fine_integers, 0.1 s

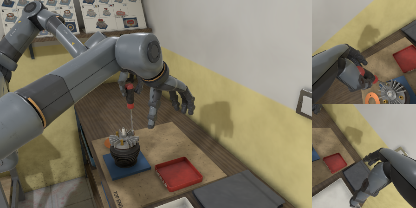R 515 -335 418, 0 1 -100, 94 35 0, 96, tips 17 -13 122, 29 106 123, 6 107 125, -18 107 121. L 548 13 351, -1 1 -100, -99 -12 1, 39, tips 16 -19 124, 26 -76 125, 6 -74 124, -13 -42 60. Base. Camera 223 -862 738, 40 81 -43, 89 -45 -2
51477,-33488,41753,-17865,-25810,-106,9600,1691,-1276,12192,2906,10600,12348,560,10705,12460,-1798,10687,12106,54815,1279,35126,-23484,20843,168,3950,1600,-1889,12368,2613,-7555,12506,560,-7423,12385,-1337,-4162,5993,0,0,0

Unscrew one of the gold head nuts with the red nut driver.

51455,-33509,41760,-17872,-25815,-95,9600,1682,-1267,12194,2905,10594,12350,560,10698,12462,-1797,10677,12109,54851,1300,35099,-18131,25717,110,4083,1695,-1827,12369,2613,-7628,12487,560,-7532,12479,-1337,-4056,6535,-3,-1,0
